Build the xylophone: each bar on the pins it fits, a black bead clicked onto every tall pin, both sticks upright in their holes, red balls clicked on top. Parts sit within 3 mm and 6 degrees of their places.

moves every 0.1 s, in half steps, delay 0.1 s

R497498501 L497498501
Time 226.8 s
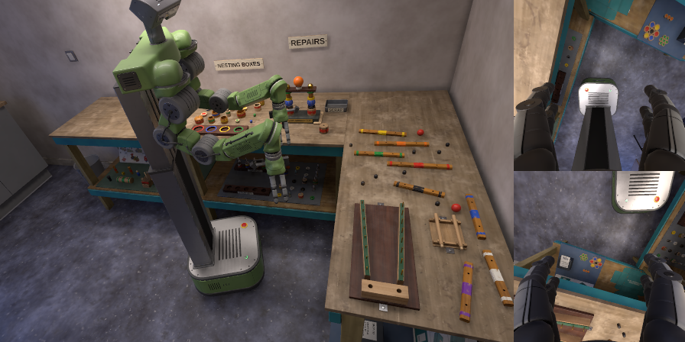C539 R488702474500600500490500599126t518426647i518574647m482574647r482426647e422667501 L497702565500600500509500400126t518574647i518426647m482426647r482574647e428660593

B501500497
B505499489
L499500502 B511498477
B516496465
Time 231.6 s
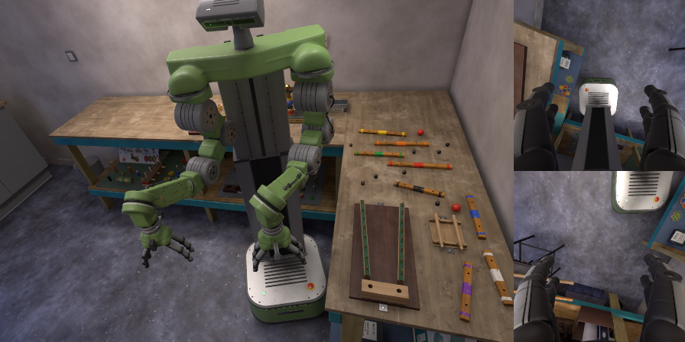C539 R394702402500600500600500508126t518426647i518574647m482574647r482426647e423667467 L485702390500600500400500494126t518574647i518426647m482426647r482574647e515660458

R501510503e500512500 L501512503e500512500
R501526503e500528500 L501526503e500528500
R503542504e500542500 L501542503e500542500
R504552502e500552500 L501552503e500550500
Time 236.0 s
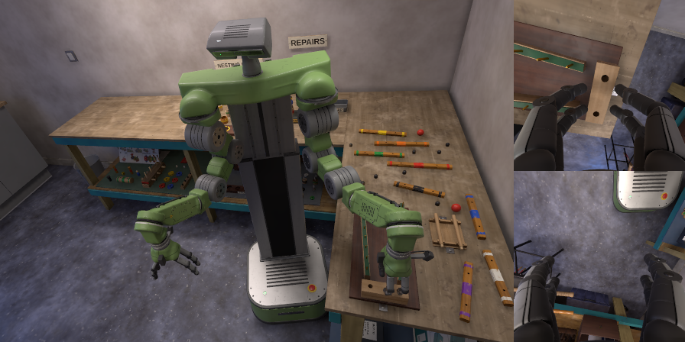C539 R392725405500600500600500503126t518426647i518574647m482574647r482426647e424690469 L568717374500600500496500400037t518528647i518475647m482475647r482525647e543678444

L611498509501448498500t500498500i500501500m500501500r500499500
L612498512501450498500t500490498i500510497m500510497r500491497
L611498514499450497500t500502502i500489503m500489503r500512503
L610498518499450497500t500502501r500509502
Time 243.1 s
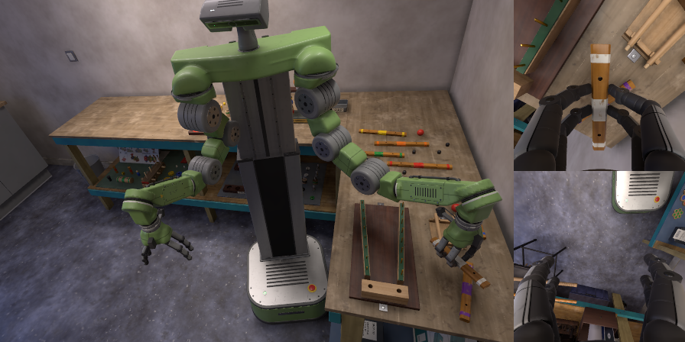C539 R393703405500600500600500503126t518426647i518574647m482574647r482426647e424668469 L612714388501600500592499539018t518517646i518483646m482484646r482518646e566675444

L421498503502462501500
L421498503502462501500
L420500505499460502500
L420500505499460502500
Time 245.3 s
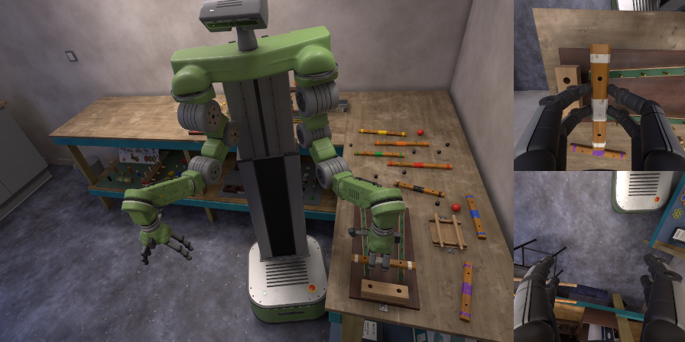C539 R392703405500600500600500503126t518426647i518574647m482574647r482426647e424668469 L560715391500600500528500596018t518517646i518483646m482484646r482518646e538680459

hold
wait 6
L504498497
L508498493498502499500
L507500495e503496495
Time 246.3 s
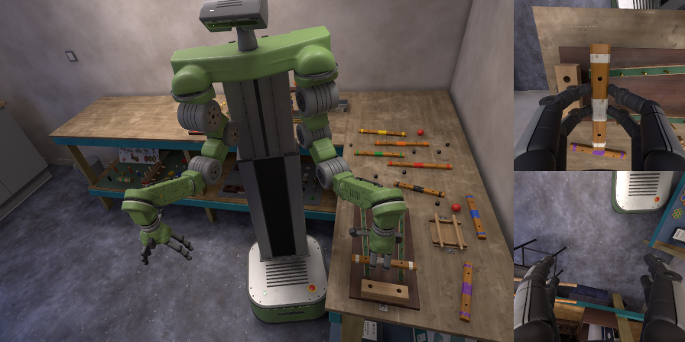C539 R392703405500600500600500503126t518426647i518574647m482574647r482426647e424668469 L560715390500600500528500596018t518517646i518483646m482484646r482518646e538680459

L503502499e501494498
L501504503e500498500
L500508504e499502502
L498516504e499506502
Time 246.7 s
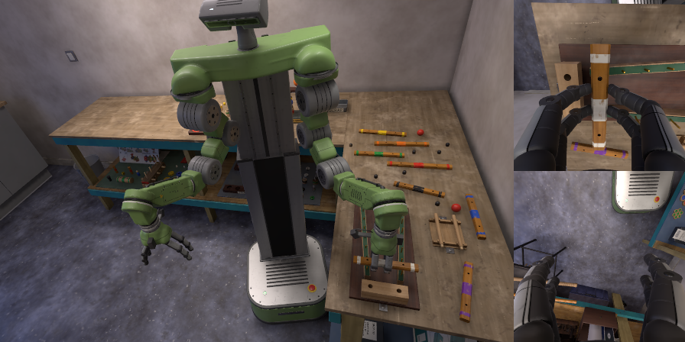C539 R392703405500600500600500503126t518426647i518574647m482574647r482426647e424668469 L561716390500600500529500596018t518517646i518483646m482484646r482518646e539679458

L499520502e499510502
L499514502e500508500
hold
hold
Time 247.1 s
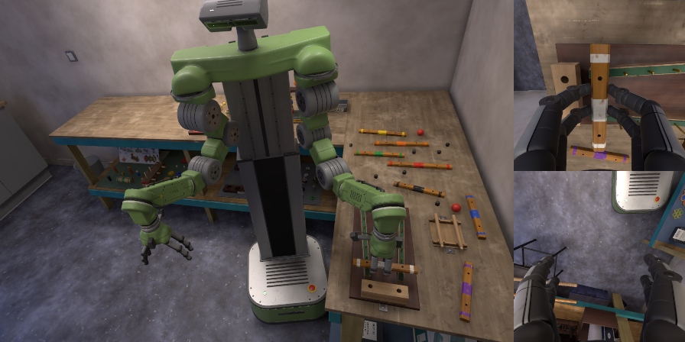C539 R392703405500600500600500503126t518426647i518574647m482574647r482426647e424668469 L561719390500600500529500596018t518517646i518483646m482484646r482518646e538681459

hold
L499510502
L499520502e500506500
L499522502e499504502
L499520502t500488495i500517493m500516494r500484494e499504502
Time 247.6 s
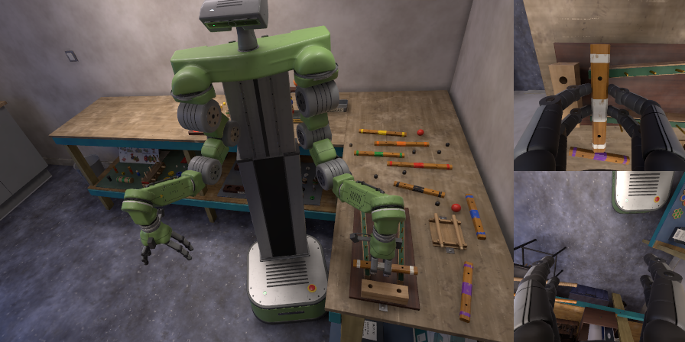C539 R392703405500600500600500503126t518426647i518574647m482574647r482426647e424668469 L561721390501600500529500596018t518517646i518483646m482484646r482518646e538682460

L498514504t500496498i500506498m500506498r500494498e500504500
L498508504t500501500i500499500m500499500r500501500e500502500
L498502504500500500500t500501500i500499500r500501500
Lt500501500i500498500m500499500r500501500
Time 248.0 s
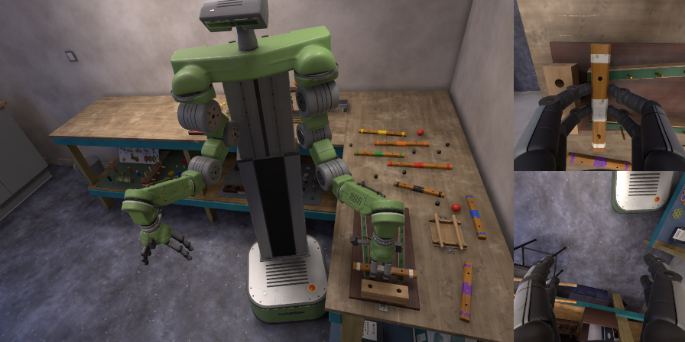C539 R392703405500600500600500503126t518426647i518574647m482574647r482426647e424668469 L561724389500600500529500596021t518519646i518482646m482482646r482519646e538682460

Lt500502500i500498500m500498500r500502500
Lt500503500i500497500m500497500r500503500
hold
Li500497500m500497500
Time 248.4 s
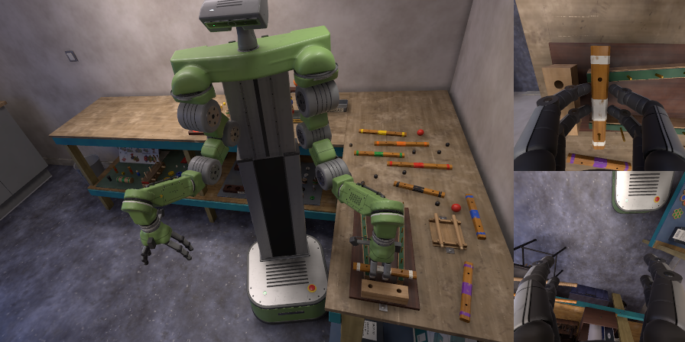C539 R392703405500600500600500503126t518426647i518574647m482574647r482426647e424668469 L561724390500600500529500596026t518521646i518479647m482480646r482521646e538682460

L502494501t500501500r500501500
L501472503t500501500m500498500
L503448504r500501500
L518430517
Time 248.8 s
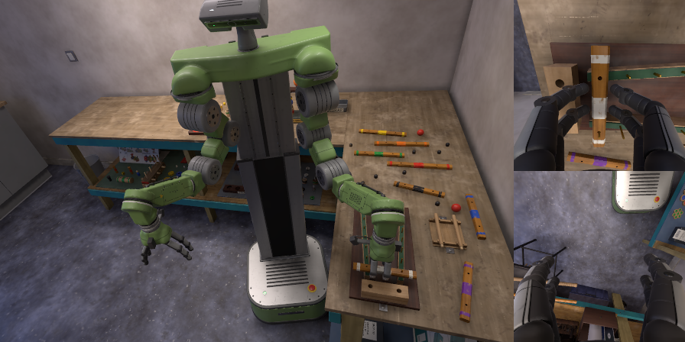C539 R392703405500600500600500503126t518426647i518574647m482574647r482426647e424668469 L561722390500600500529500596030t518523646i518477647m482477646r482523646e538681460

L539428532500502500500
L561452551500506500500
L577484564502508501500
L580506572502508501500
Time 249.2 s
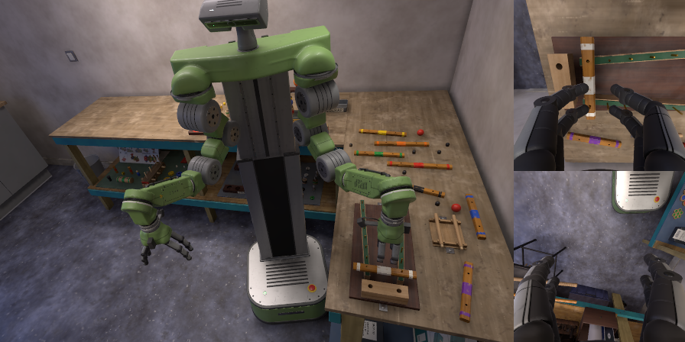C539 R392703405500600500600500503126t518426647i518574647m482574647r482426647e424668469 L569709396500600499531501595031t518523646i518476647m482476646r482524646e540673463

L579514574501506498500
L575516576501506498500
L573516580501506498500
L572514581501508498500
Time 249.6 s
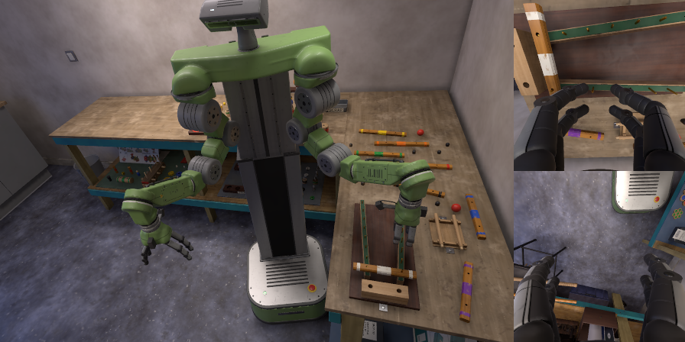C539 R392703405500600500600500503126t518426647i518574647m482574647r482426647e424668469 L586711411500600500536500593031t518523646i518476647m482476646r482524646e542673469

L569516584501508498500
L565516587501506498500
L562516587501506498500
L561514589501506498500
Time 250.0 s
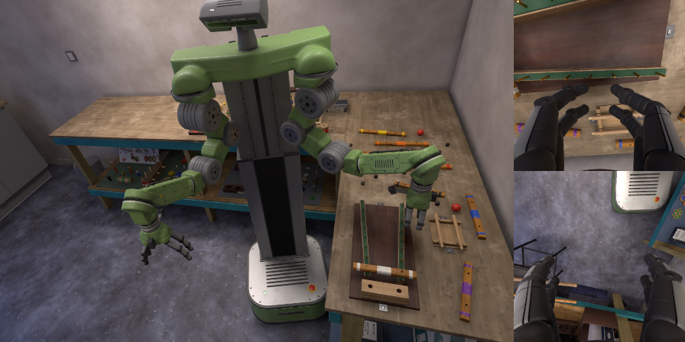C539 R392703405500600500600500503126t518426647i518574647m482574647r482426647e424668469 L601714429500600499541501591031t518523646i518476647m482476646r482524646e543674475

L559514590502506501500
L555516593502508501500
L551516595501508498500
L549514596501506498500
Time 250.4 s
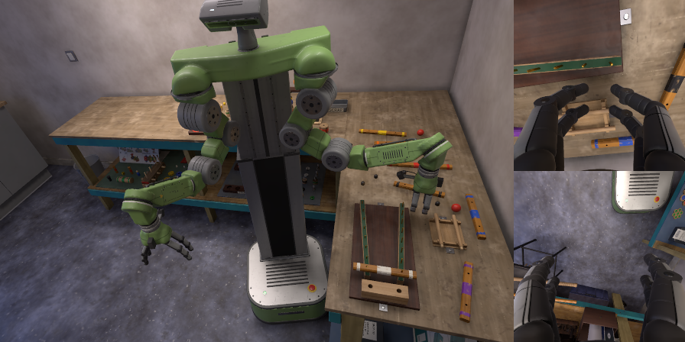C539 R392703405500600500600500503126t518426647i518574647m482574647r482426647e424668469 L614718448499600499545501589031t518523646i518476647m482476646r482524646e546675478

L546514597501506498500
L542516599501506498500
L539514598501506498500
L532512585501506498500
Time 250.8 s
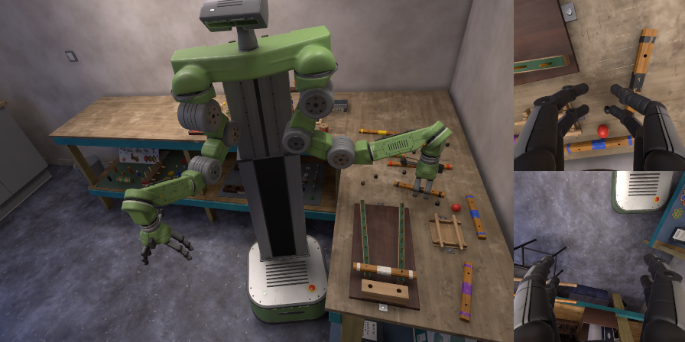C539 R392703405500600500600500503126t518426647i518574647m482574647r482426647e424668469 L624721468500600499550501587031t518523646i518476647m482476646r482524646e550675482

L522510569503506499500
L514506546
L508502527
L501500512501500498500
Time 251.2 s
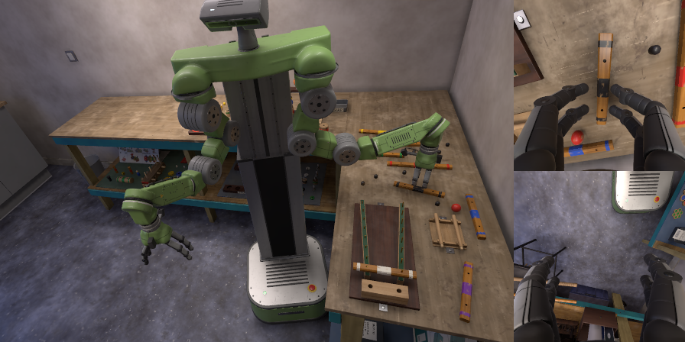C539 R393703405500600500600500503126t518426647i518574647m482574647r482426647e424668469 L629724483500600500553501585031t518523646i518476647m482476646r482524646e554675485

L499498502
hold
Le498468499
Le498468499
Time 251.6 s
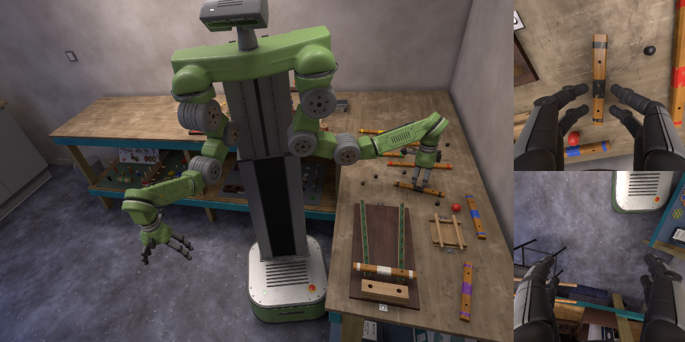C539 R392703405500600500600500503126t518426647i518574647m482574647r482426647e424668469 L630724484500600500553500585031t518523646i518476647m482476646r482524646e554675485

L499500502
L499502502
L499514502
L499528502
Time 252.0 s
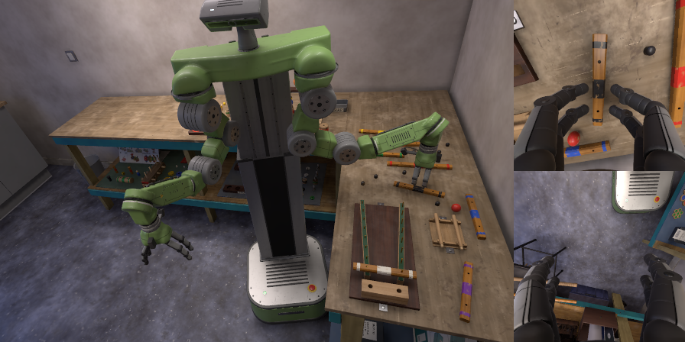C539 R392703405500600500600500503126t518426647i518574647m482574647r482426647e424668469 L630724485500600500553500585031t518523646i518476647m482476646r482524646e554674485

L497536501
L497536501t500498500i500503500m500502500r500498500
L500534500t500496500i500505500m500505500r500496500
L499530502i500505500
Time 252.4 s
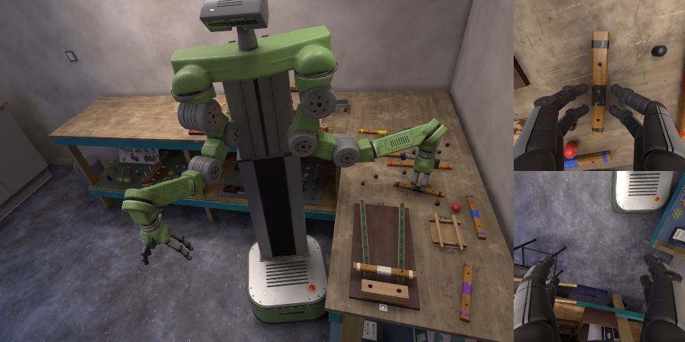C539 R392703405500600500600500503126t518426647i518574647m482574647r482426647e424668469 L630731485500600500553500585030t518523646i518477647m482477646r482523646e553677485

L499518502t500496500i500505500m500505500r500496500
Lt500496500i500505500m500505500r500496500
Lt500501500i500501500m500502500r500496500
Lt500498499i500505498m500505498r500496499
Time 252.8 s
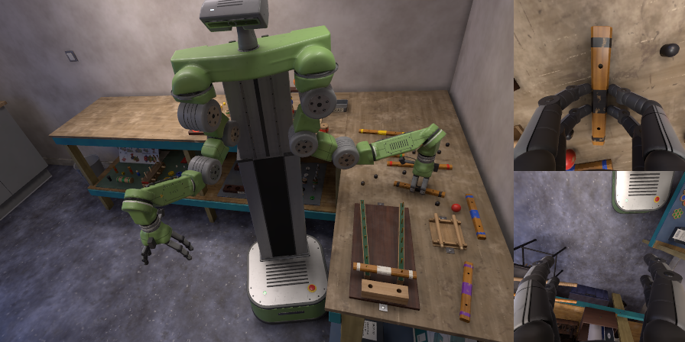C539 R392703405500600500600500503126t518426647i518574647m482574647r482426647e424668469 L630735485500600500553500585022t518519647i518481647m482481647r482519646e553679485

L497496501t500491497i500514495m500513495r500488496
L498474499t500485494i500521491m500521491r500480491
L498446495t500484493i500522490m500522490r500478490
L492422482m500521491
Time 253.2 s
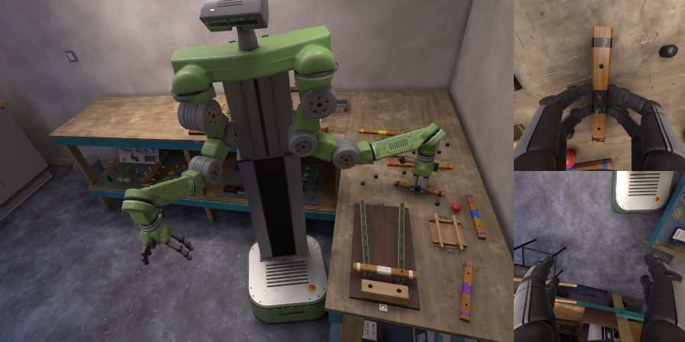C539 R393703405500600500600500503126t518426647i518574647m482574647r482426647e424668469 L630733484500600500553500585019t518518646i518483646m482483646r482518646e553678485

L483414464500498500500t500485494
L475430437499494502500r500479491
L466454414499492502500
Re500502500 L459478406500492500500e475484482
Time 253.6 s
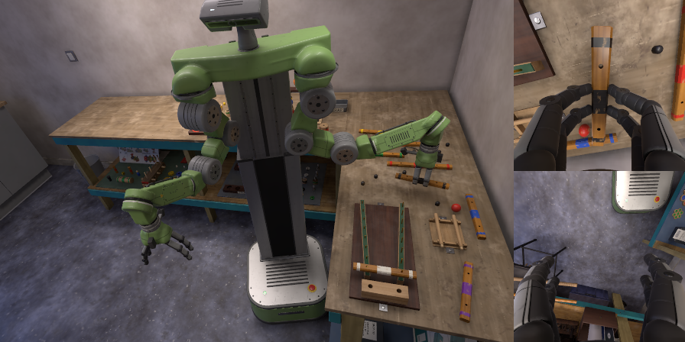C539 R392703405500600500600500503126t518426647i518574647m482574647r482426647e424668469 L626718476501600500551500586018t518518646i518483646m482483646r482518646e551673483

L454492403500492500500
L450498403499492502500
L447500408499492502500
L444500409497492501500
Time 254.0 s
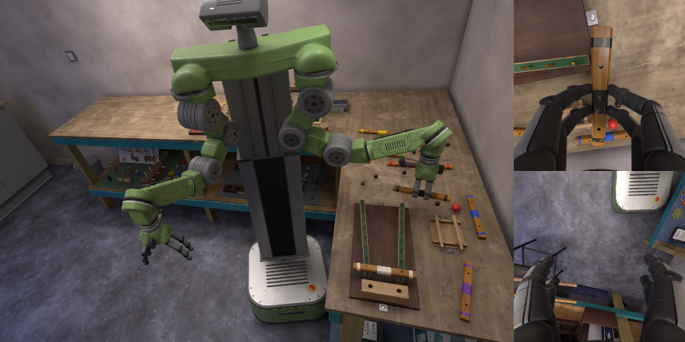C539 R392703405500600500600500503126t518426647i518574647m482574647r482426647e424668469 L617715456501600501546499589018t518518646i518483646m482483646r482518646e546671479

L441500410497492501500
L438500413499492502500
L436500416499492502500
L433498417497492501500
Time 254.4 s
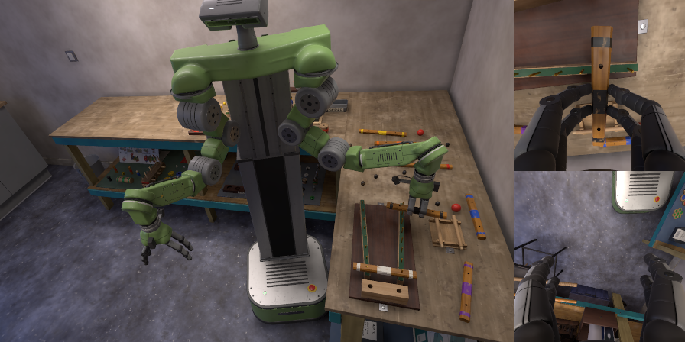C539 R392703405500600500600500503126t518426647i518574647m482574647r482426647e424668469 L604715436501600501541499591018t518518646i518483646m482483646r482518646e542674477

L431498418497492501500
L429498421497492501500
L427500425499492502500
L424498426499492502500
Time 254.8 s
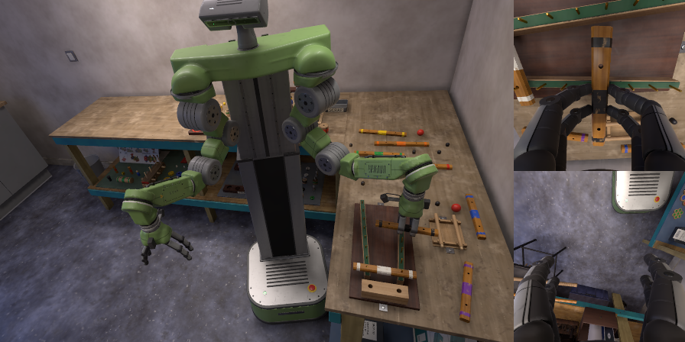C539 R392703405500600500600500503126t518426647i518574647m482574647r482426647e424668469 L589715418501600500535499594018t518518646i518483646m482483646r482518646e540676473

L424498430497492501500
L433498442497492501500
L445498455
L463498471499496502500
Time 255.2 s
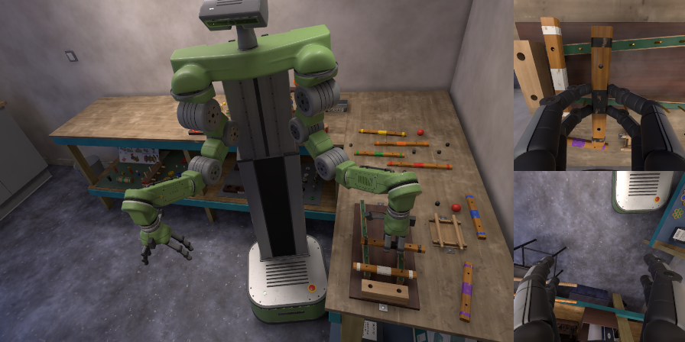C539 R392703405500600500600500503126t518426647i518574647m482574647r482426647e424668469 L574715403501600500529499596018t518518646i518483646m482483646r482518646e539677468

L479498484
hold
hold
hold
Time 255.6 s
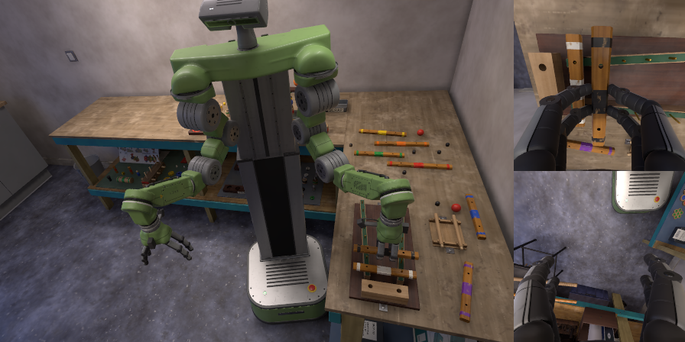C539 R392703405500600500600500503126t518426647i518574647m482574647r482426647e424668469 L568715399500600500527500596018t518518646i518483646m482483646r482518646e539677465

hold
hold
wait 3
L497504501
L497510501
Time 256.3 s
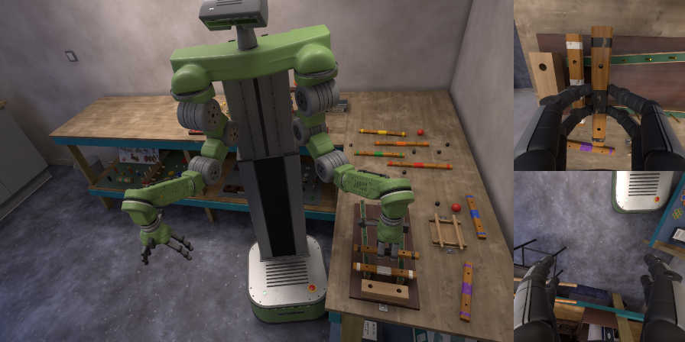C539 R392703405500600500600500503126t518426647i518574647m482574647r482426647e424668469 L568715399500600500528500596018t518518646i518483646m482483646r482518646e539678465

L497518501e498506504
L499522502e497506505
hold
L501504503
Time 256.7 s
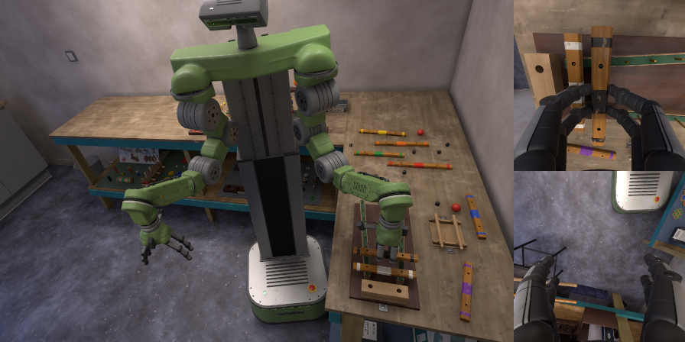C539 R392703405500600500600500503126t518426647i518574647m482574647r482426647e424668469 L568719399500600500528500596018t518518646i518483646m482483646r482518646e538679466

hold
hold
L499508502
L499518502
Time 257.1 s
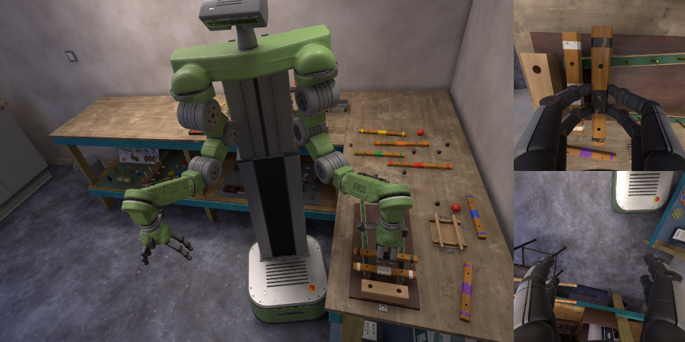C539 R392703405500600500600500503126t518426647i518574647m482574647r482426647e424668469 L568719399500600500528500596018t518518646i518483646m482483646r482518646e538679466

L499520502
L501518503t500489496i500516494m500516494r500484494
L499512502t500496499i500506498m500506498r500494498
L501506503t500501500i500499500m500499500r500501500
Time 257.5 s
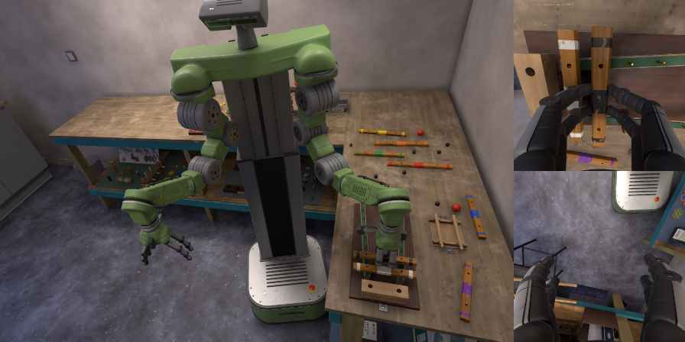C539 R392703405500600500600500503126t518426647i518574647m482574647r482426647e424668469 L568723399500600500528500596019t518518646i518483646m482483646r482518646e538682467

Lt500501500i500499500m500499500r500501500
L499502502t500501500i500498500m500498500r500501500
Lt500502500i500498500m500498500r500502500
Lt500503500i500496500m500496500r500502500
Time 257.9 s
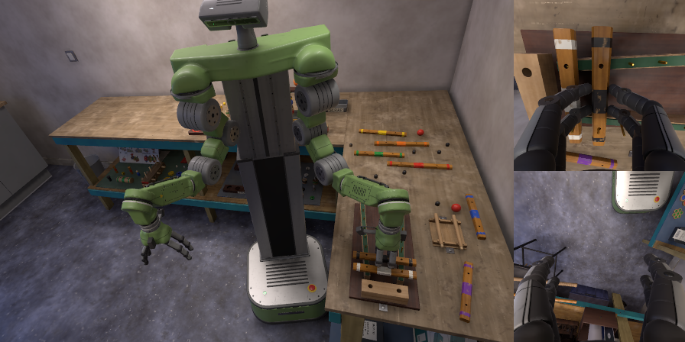C539 R392703405500600500600500503126t518426647i518574647m482574647r482426647e424668469 L568724399500600500528500596022t518520646i518482646m482482646r482520646e538682467

Lt500502499
Lt500500499i500495500m500495500
L500496500t500499500i500495501m500495501
L500474500i500494501m500494501
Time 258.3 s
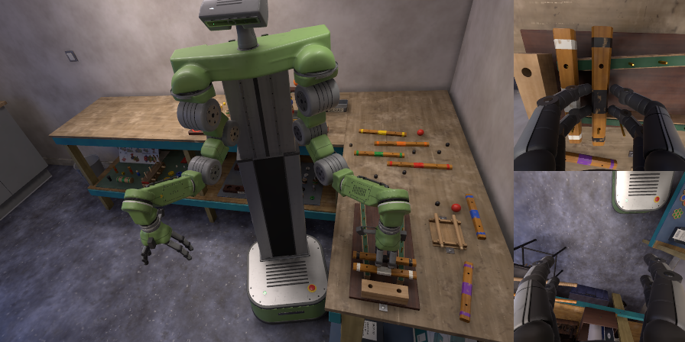C539 R392703405500600500600500503126t518426647i518574647m482574647r482426647e424668469 L568724399500600500527500596025t518522646i518482645m482481645r482522646e538682467

L504450497500502500500
L519444490500512500500t500501500r500501500
L537454481500524500500
L549474476500542500500t500502500r500501500
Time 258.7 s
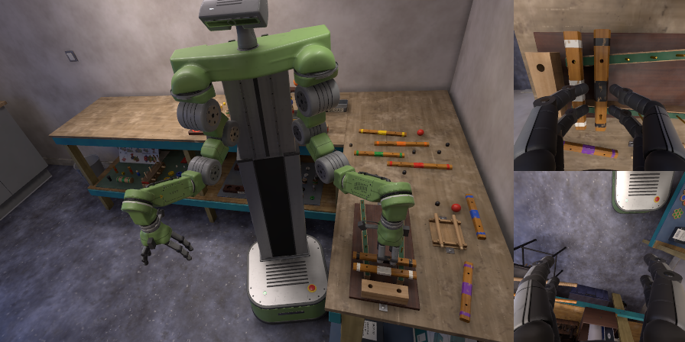C539 R392703404500600500600500503126t518426647i518574647m482574647r482426647e424668469 L569716397500600500531500595030t518522646i518476646m482476646r482522646e539677464

L550494474500560500500r500501500
L554508472498566499500
L560512468498566499500
L563514468498566499500
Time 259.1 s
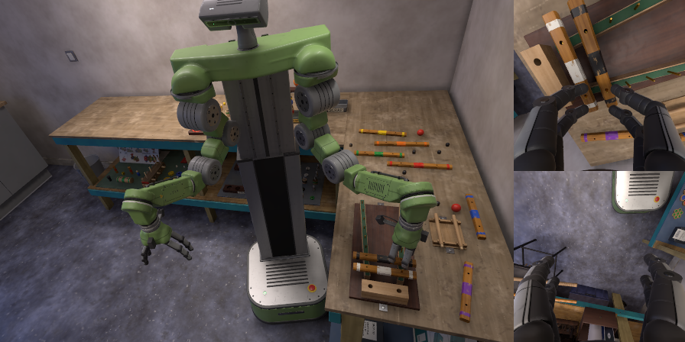C539 R392703405500600500600500503126t518426647i518574647m482574647r482426647e424668469 L580714391500600500565500576032t518524646i518476646m482476646r482523646e545672457

L565516467498568499500
Re500502500 L566516465498568499500e539468460
L566516465498566499500e542470459
L566516465496566498500e542476459
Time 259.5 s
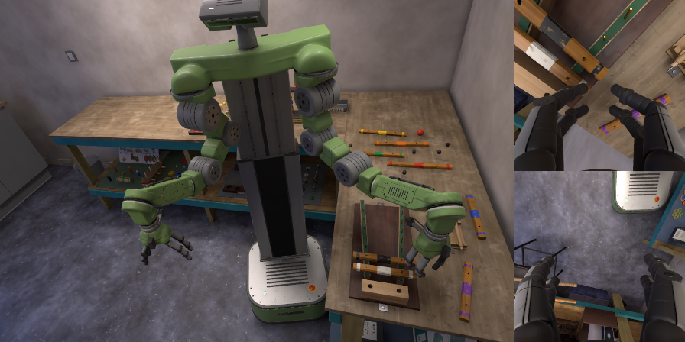C539 R392703405500600500600500503126t518426647i518574647m482574647r482426647e424668469 L594718384499600500594501535032t518524646i518476646m482476646r482524646e554667448

L565518467496568498500
L564514464497568496500
L563514466499564497500
L554512470498556499500
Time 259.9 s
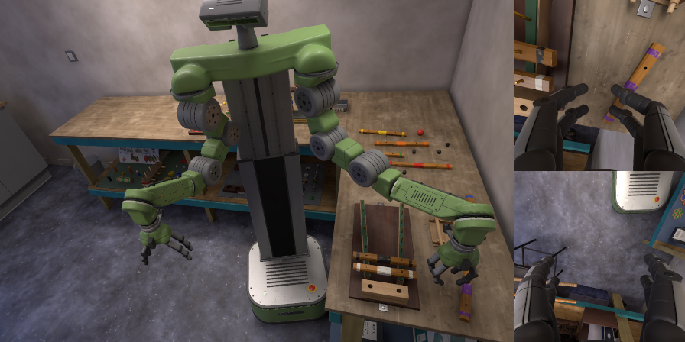C539 R392703405500600500600500503126t518426647i518574647m482574647r482426647e424668469 L608721376499600500599501486032t518524646i518476646m482476646r482524646e564661438

L544510478498546499500
L528506486496530498500
L515502492496518498500
L505500498
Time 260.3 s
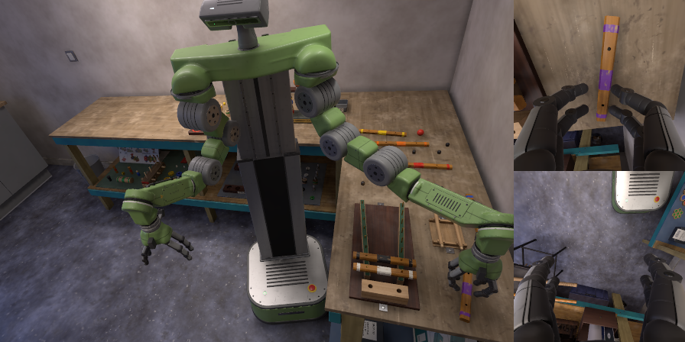C539 R393703404500600500600500503126t518426647i518574647m482574647r482426647e424668469 L618724370499600500589501454032t518524646i518476646m482476646r482524646e572654431

hold
hold
hold
hold
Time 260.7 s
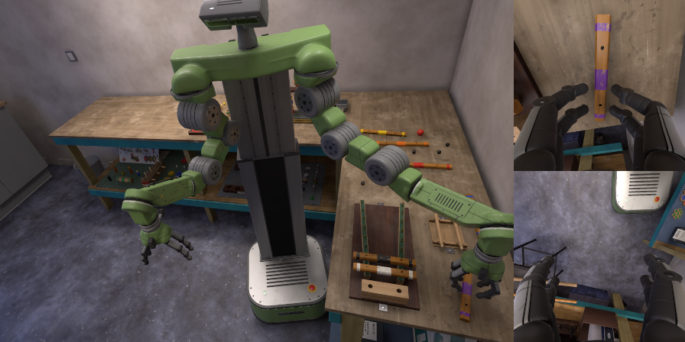C539 R392703405500600500600500503126t518426647i518574647m482574647r482426647e424668469 L619724370500600500587500451032t518524646i518476646m482476646r482524646e572654431

L497498501
hold
L496498503
L496498503
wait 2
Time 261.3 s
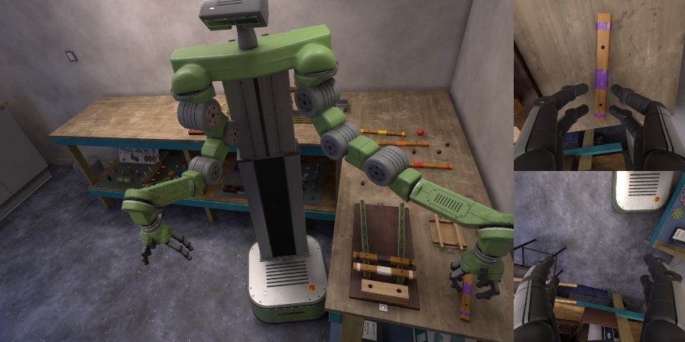C539 R393703405500600500600500503126t518426647i518574647m482574647r482426647e424668469 L619724370500600500587500451032t518524646i518476646m482476646r482524646e572654431

R499500502 L499512502
L499528502
L500536500
L500534500t500499500i500502500m500502500r500498500
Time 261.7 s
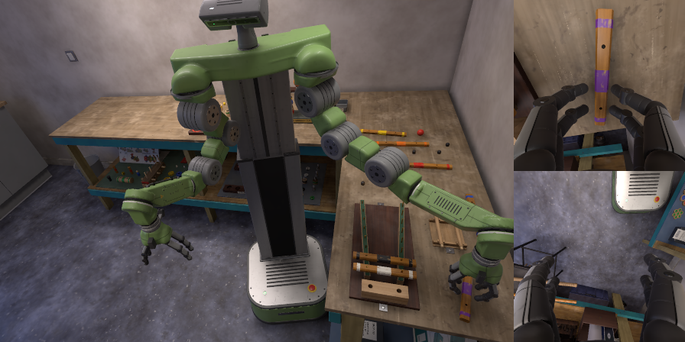C539 R393703405500600500600500503126t518426647i518574647m482574647r482426647e424668469 L619728370499600500587500451032t518524646i518476646m482476646r482524646e572655431

L500532500t500496500i500504500m500504500r500496500
L501528503i500504500r500496500
L499516502t500496500i500504500m500504500r500496500
Lt500496500i500504500m500504500r500496500
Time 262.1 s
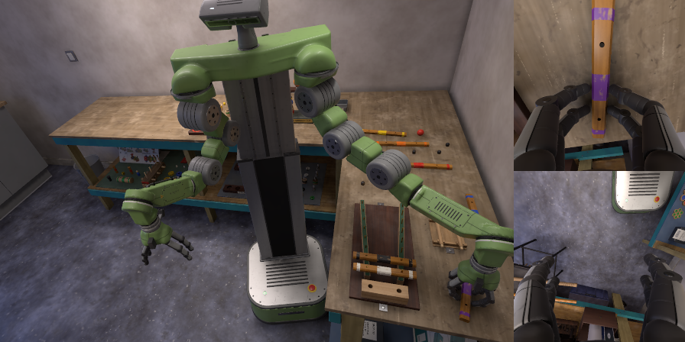C539 R393703404500600500600500503126t518426647i518574647m482574647r482426647e424668469 L619735369499600500587500451025t518520646i518479646m482479646r482520646e573657430

Li500504500m500504500r500496500
Lt500501500i500501500m500499500r500499500
L499496502t500495498i500508497m500508497r500492497
L499474502t500489496i500516494m500517494r500484494
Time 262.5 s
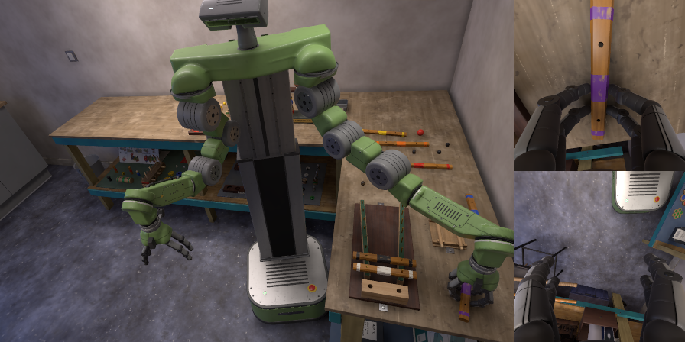C539 R392703405500600500600500503126t518426647i518574647m482574647r482426647e424668469 L619735369500600500587500451022t518519646i518481647m482480647r482518647e573657430

L497446505t500484493i500522490m500523490r500478490
L487422511t500485494i500521491m500522491
L478410520500496500500m500521491
L470422527502478501500
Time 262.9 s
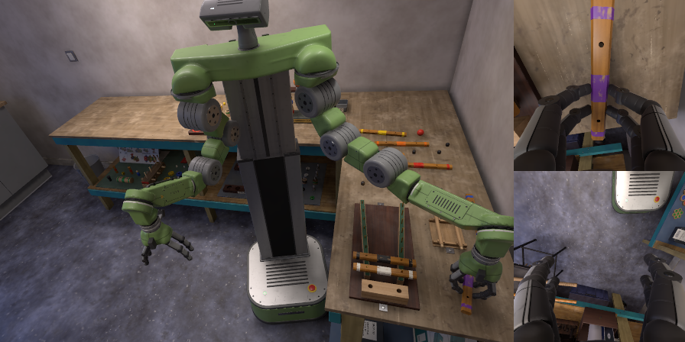C539 R393703404500600500600500503126t518426647i518574647m482574647r482426647e424668469 L618724370500600499587500451019t518517646i518483646m482483646r482517646e571656432

L465446531502456501500
L460468533502444501500
L457482538502438501500
L452492543502436501500
